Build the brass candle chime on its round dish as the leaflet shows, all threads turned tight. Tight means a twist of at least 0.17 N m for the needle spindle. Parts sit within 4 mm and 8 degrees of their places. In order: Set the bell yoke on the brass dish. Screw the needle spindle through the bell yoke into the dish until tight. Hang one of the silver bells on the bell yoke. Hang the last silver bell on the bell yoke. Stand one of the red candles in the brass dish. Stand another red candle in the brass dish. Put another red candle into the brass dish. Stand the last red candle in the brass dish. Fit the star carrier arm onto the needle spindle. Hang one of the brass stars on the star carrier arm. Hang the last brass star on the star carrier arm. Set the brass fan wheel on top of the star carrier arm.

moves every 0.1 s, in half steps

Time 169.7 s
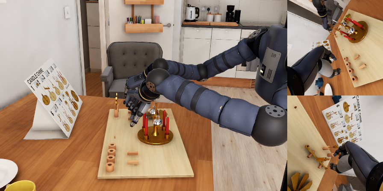C520 R488616564486588545402493483015t515526624i516569626m506543574r490540566l479539560e577594598 L492599465457590503507507400019t515477625i515430626m507457574r490460566l479461560e572567391

R500502500
R500512500
R500522500
R502532499
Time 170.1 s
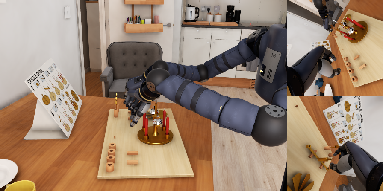C520 R488619564486588545402493483015t515526624i516569626m506543574r490540566l479539560e578595598 L492599465457590503507507400019t515477625i515430626m507457574r490460566l479461560e572567391

R500536497e507506500
R499534498
R500526503t500502500i500498500 L502500499
R501520502t500503500i500495499m500500499
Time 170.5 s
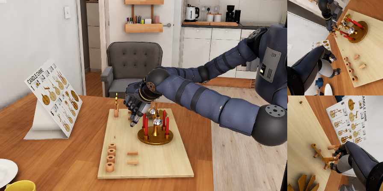C520 R488626564486588545402493483014t515527624i516568626m506543574r490540566l479539560e579596598 L492599465457590503507507400019t515477625i515430626m507457574r490460566l479461560e573567391

R500516500t500501500i500498500m500501500
Rt500502499i500496499m500501500
Rt500499500i500501500m500500501
Ri499501500
Rt500502501i500497501
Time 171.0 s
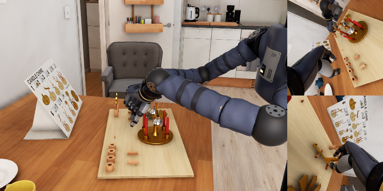C520 R487628564486588545402493483012t515527624i515566625m506544574r490540566l479539560e580597598 L492599465457590503507507400019t515477625i515430626m507457574r490460566l479461560e573567391

Rt500504500
Rt500505500i500494500
Rt500505500i501493500
Ri501493500
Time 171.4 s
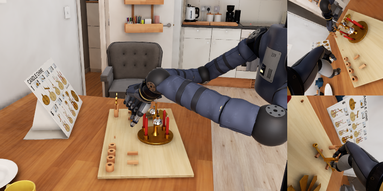C520 R487628564486588545402493483005t515532625i516560627m506544575r490540566l479539560e580597598 L492599465457590503507507400019t515477625i515430626m507457574r490460566l479461560e573567391

Rt500501499i501496498
Rt500506498i501493497m500500498r500500499l500500499
Rt501511497i501491496m500500497r500500497l501500497
Rm500500497
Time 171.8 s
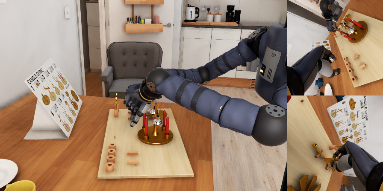C520 R487628564486588545402493483004t515532624i516558625m506544572r490540564l479539558e580597598 L492599465457590503507507400019t515477625i515430626m507457574r490460566l479461560e573567391

Ri501490497m500500497r500500497l501501497
Rm500500497r500500497l501500497
Rt501510497m500500497l500500498
Rm500500497r500500497l500500498
